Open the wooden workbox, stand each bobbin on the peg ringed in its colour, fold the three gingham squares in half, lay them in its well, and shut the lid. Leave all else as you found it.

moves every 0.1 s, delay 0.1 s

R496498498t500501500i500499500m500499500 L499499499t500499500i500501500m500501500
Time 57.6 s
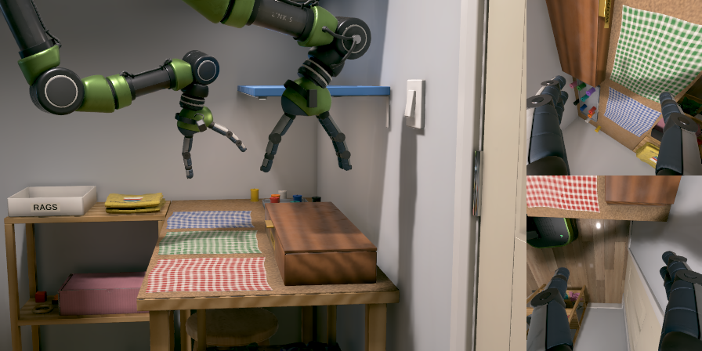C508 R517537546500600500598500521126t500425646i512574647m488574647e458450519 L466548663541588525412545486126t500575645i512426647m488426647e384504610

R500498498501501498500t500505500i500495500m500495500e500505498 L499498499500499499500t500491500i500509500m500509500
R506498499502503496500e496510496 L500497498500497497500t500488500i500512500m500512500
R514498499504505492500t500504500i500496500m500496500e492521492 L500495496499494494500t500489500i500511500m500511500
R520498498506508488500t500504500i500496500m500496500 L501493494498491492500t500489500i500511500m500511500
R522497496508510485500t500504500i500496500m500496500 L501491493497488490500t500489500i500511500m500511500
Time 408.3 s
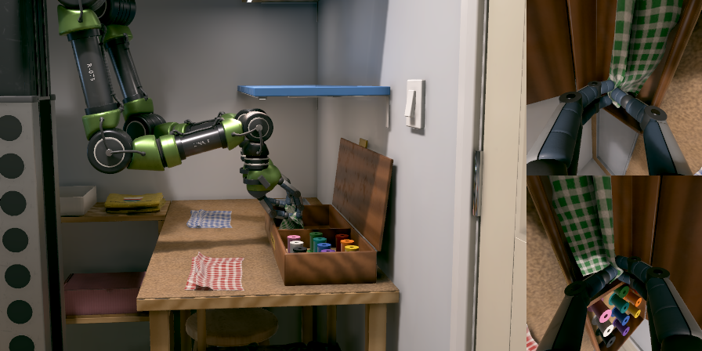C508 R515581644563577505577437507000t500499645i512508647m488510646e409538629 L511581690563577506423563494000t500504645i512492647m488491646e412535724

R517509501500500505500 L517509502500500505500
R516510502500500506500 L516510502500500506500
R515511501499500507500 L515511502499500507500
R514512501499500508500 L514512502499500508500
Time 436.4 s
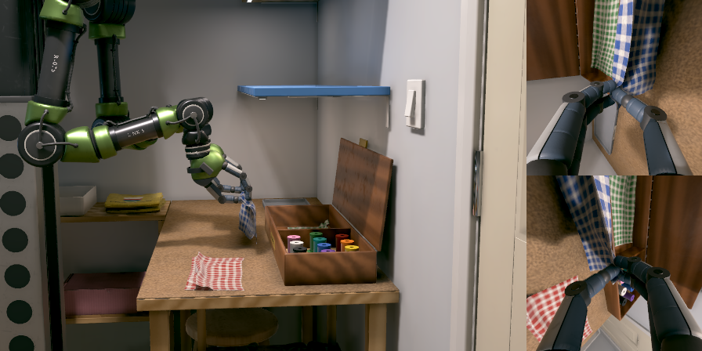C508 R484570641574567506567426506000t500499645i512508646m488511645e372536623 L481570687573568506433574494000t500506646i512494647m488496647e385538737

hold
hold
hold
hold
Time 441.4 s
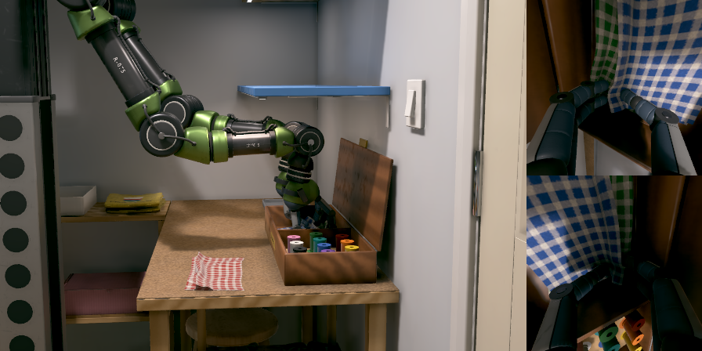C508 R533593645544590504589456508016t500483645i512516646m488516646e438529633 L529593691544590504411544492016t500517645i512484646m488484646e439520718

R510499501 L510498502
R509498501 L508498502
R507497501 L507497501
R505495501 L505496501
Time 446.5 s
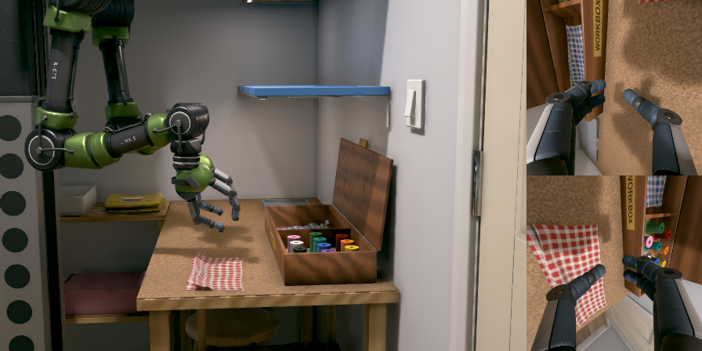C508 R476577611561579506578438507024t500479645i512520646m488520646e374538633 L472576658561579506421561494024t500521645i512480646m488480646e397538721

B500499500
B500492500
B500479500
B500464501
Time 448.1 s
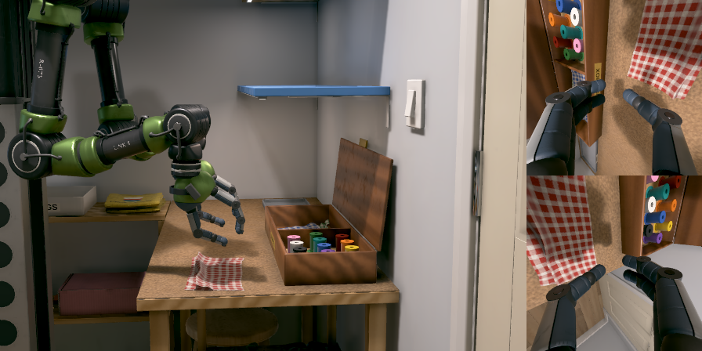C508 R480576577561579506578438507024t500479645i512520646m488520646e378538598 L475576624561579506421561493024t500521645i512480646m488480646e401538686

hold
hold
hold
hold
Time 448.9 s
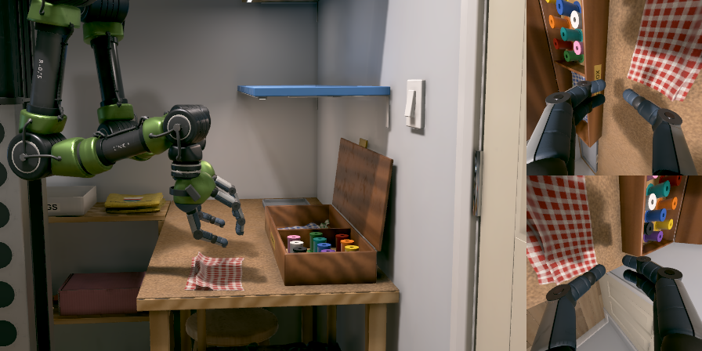C508 R480577576561579506578438507024t500479645i512520646m488520646e378537598 L475576623561579506421561493024t500521645i512480646m488480646e401537686

Re497484501 Le498486502
R499500501e497481501 L499500501e498482502
Re497477501 Le498479502
Re497475501 Le498476502
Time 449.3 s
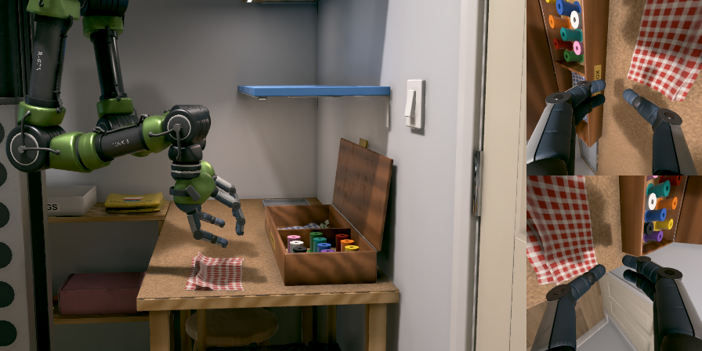C508 R480577576561579506578438507024t500479645i512520646m488520646e377533598 L475576623561579506421561493024t500521645i512480646m488480646e400534686

Re498473501 Le498474502
Re498472501 Le499473502
Re499471500 Le499472501
Re499471500 Le499471501
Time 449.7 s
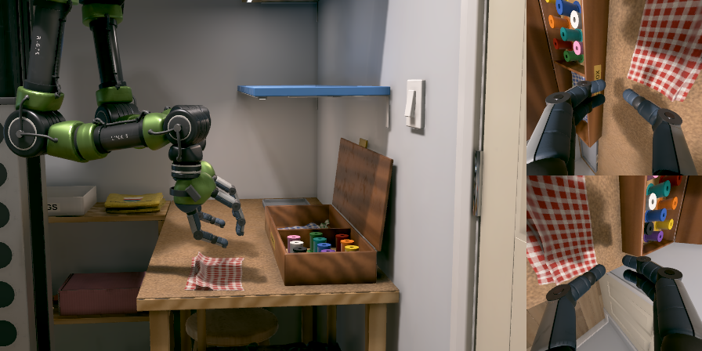C508 R480577576561579506578438507024t500479645i512520646m488520646e376526598 L475576623561579506421561493024t500521645i512480646m488480646e400526687

Re500471500 Le500471500
Re501471500 Le500471500
Re502472500 Le501471499
Re502474499 Le501473499
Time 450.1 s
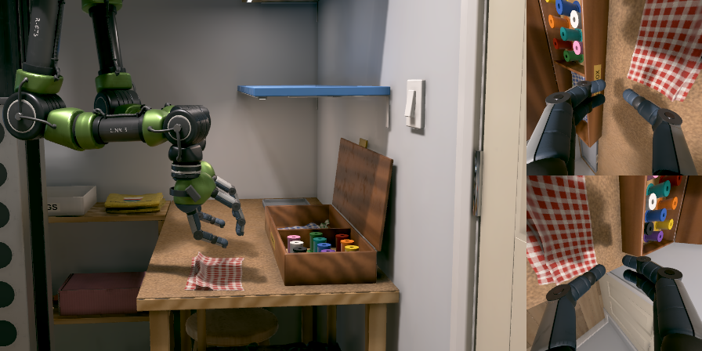C508 R480577576561579506578438507024t500479645i512520646m488520646e376517598 L475577623561579506421561493024t500521645i512480646m488480646e400517687

Re502477499 Le501476498
R499498501e502481499 L499498501e501480498
Re502485500 Le501484499
hold
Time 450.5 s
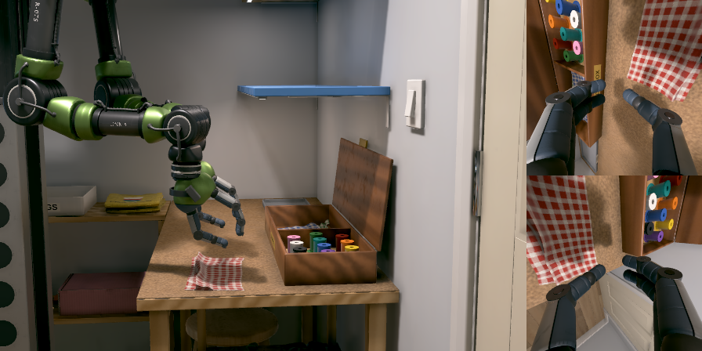C508 R480577576561579506578438507024t500479645i512520646m488520646e377508598 L475577623561579506421561493024t500521645i512480646m488480646e400508686

hold
hold
hold
R495500499500500503500m500501500 L495501499500500503500t500499500
R490502499499501506500t500505498i500497499m500497499 L491503499499500506500t500495498i500503499m500504499
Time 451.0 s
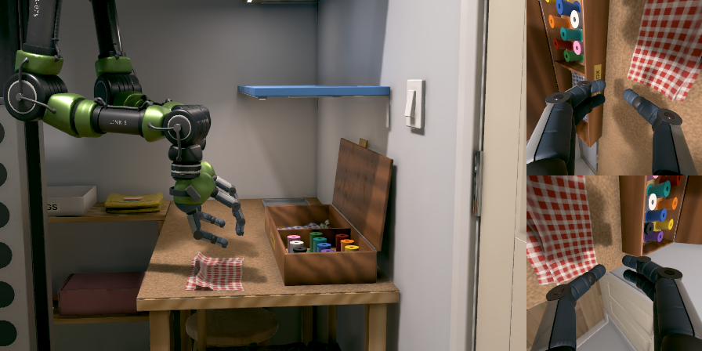C508 R479577576561579506579439507024t500479645i512520646m488520646e377507598 L475577623561579506421561493024t500521645i512480646m488480646e401507686

R484506498499501511500t500502500i500498500m500498500 L485507497499501511500t500498500i500502500m500502500
R479510497499502515500t500505498i500496499m500496499 L482510497499501515500t500495498i500504499m500504499
R477512497499502518500t500511496i500491498m500492498 L479513496498502518500t500501501i500501501m500500501
R476514497498502519500t500501500i500499500m500499500 L479515496498502519500
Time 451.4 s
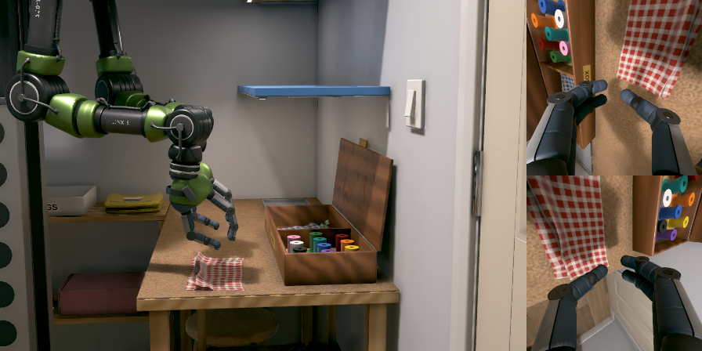C508 R474580575550587504586450507013t500485643i512515645m488516645e379507597 L470580622549587505413550494016t500517644i512483646m488483646e402507685

R476516497498502520500t500504499i500496499m500496499 L479516496498502520500
R477517497498502520500t500493503i500505502m500504502 L480516496498502520500
R478518498499502520500 L480518496498501520500
R479518498499502520500 L482519496498501520500
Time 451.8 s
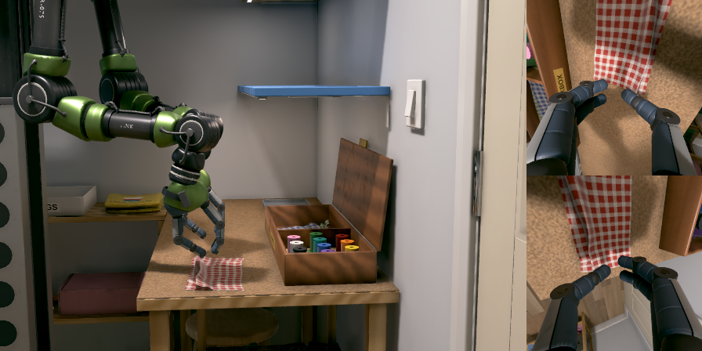C508 R467585574531595502595469505016t500483645i512516646m488516646e384508595 L464585620530595502405530494019t500519645i512482647m488482647e406505682

R479520498499502520500 L482521497499501520500
R481521498499501520500 L484521497499502519500
R483520498499501517500 L486519498499502517500
R487516499499501514500 L489516499499501513500
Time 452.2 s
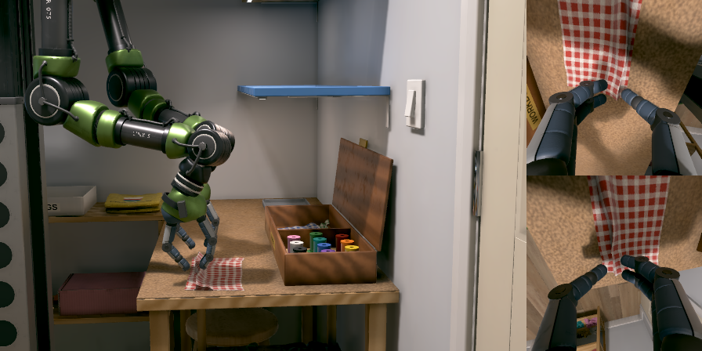C508 R461591573513599501599487504019t500481645i512518647m488518647e390509594 L459591619513599501401513496019t500519645i512482647m488482647e411503678

R491510500
L496505500500500504500
R497501501500500502500
hold
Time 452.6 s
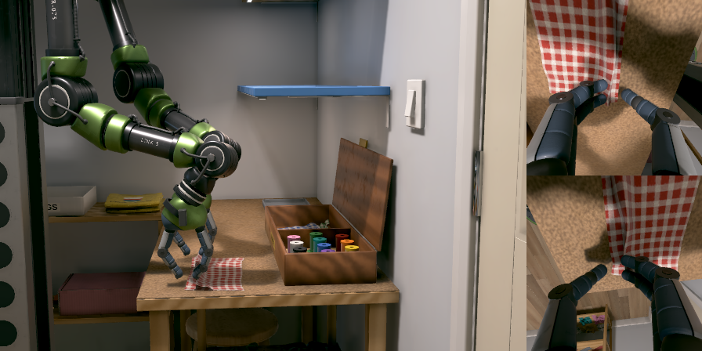C508 R458595573503600500600497503019t500481645i512518647m488518647e395509593 L457595619503600500400503496019t500519645i512482647m488482647e416500674

hold
L499499501
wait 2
R502504501500500501500 L500504501500500502500
R503508501500500502500 L501508502500500503500
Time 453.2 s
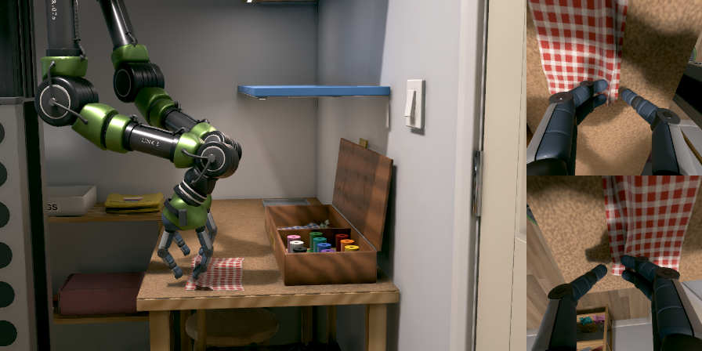C508 R458595573502600500600498504019t500481645i512518647m488518647e395509592 L457595619503600500400503496019t500519645i512482647m488482647e417500673

R504510501 L502510502
R502509501 L502509501499500502500
R501505501
L499502501
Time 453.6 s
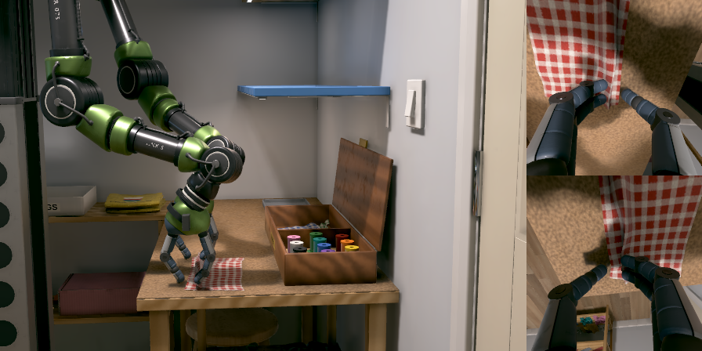C508 R459598573501600500600499504019t500481645i512518647m488518647e399509592 L457598619500600500400500496019t500519645i512482647m488482647e421498671

hold
hold
hold
hold
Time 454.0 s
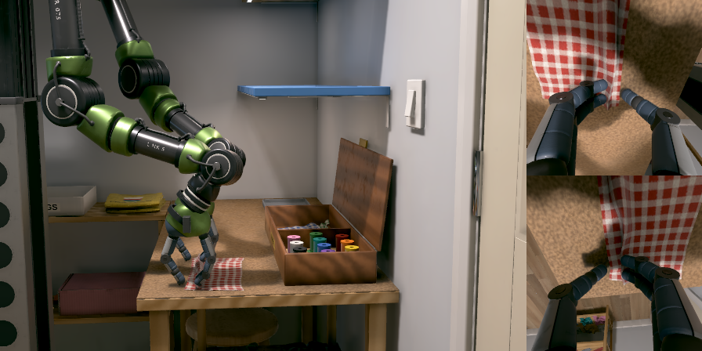C508 R459598573501600500600499504019t500481645i512518647m488518647e399509592 L457598619500600499400500496019t500519645i512482647m488482647e421498671

L500500500
hold
L500500501
hold
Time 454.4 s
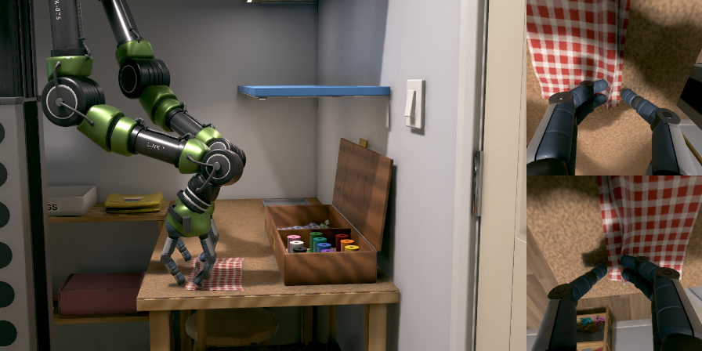C508 R459598573501600500600499504019t500481645i512518647m488518647e399509592 L457598619500600499400500496019t500519645i512482647m488482647e421498671

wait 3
R499500501 L499500501
R499501501 L499501501
R499502501 L499502501
R499502501
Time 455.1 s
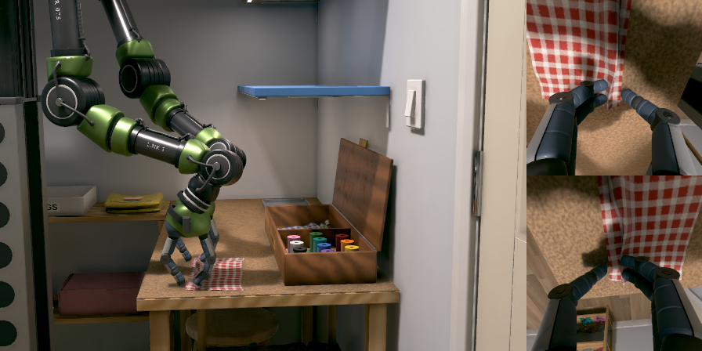C508 R459598573501600500600499504019t500481645i512518647m488518647e399509592 L458599619500600499400500496019t500519645i512482647m488483647e421497670

R499502501 Lm500499500
R499502500 Li500499500
hold
Ri500501500
R499501501m500502501
Lm500498500
Ri500502501
Lm500498501
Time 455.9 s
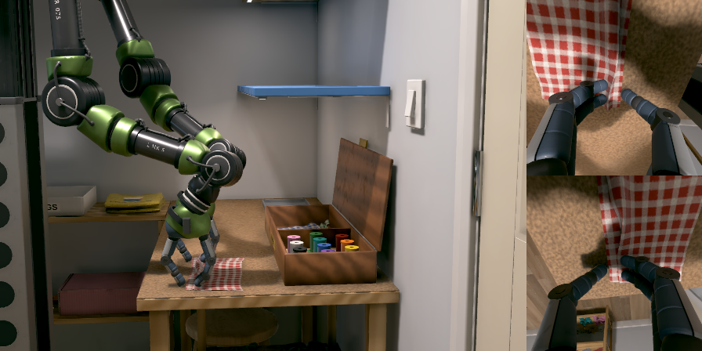C508 R459599573501600500600499504019t500481645i512517646m488517646e399509592 L458599619500600499400500496019t500519645i512482646m488482646e422497670

Rm500503501 L499501501i500498500
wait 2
Ri500502501 Le504495496
Rt500504500i500496500m500497501 Lt500495500i500503500m500503501
Li500504501
Rt500504500i500495500m500496500 Lt500495500i500504500m500504500
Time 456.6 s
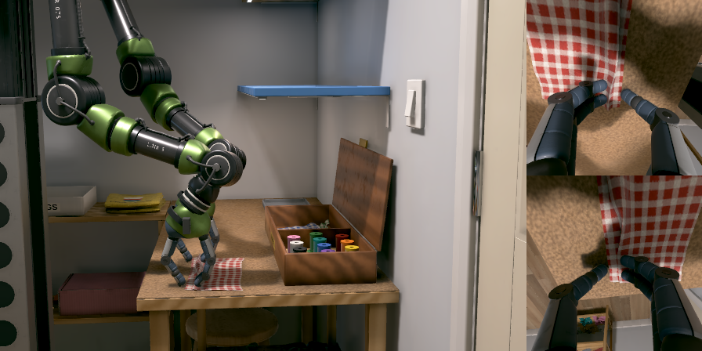C508 R459599573501600500600499504016t500483645i512516647m488516646e399509591 L458599619500600500400500496016t500517646i512483646m488483646e422496670

Rt500504500i500495500m500495500 Lt500495500i500505500m500505500
Rt500504500i500495500m500495500 Lt500495500i500505500m500505500
Rt500504500i500495500 Lt500495500i500505500
Rt500504500i500495500m500495500 Lt500495500i500505500m500504500
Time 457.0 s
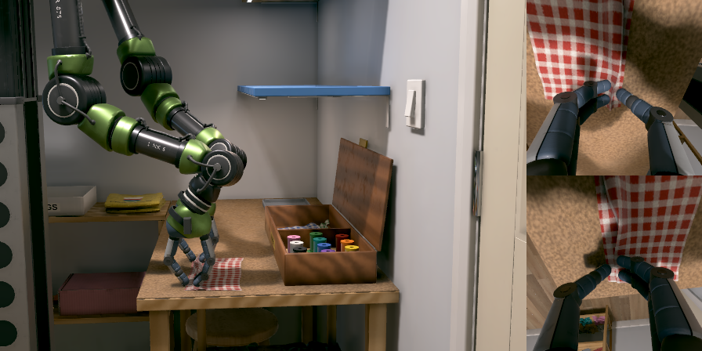C508 R460599573501600500600499504006t500488645i512511647m488512646e399509591 L458599619500600499400500496004t500510646i512488647m488488646e422496669

Rt500504500i500495500m500495500 Lt500495500i500505500m500504500
Rt500504500i500495500m500495500 Lt500494500i500505500m500504500
Rt500505500i500494500m500495500 L498502501t500494500i500505500m500504501
Rt500505500i500494500m500495500 Lt500499499i500506499m500505500
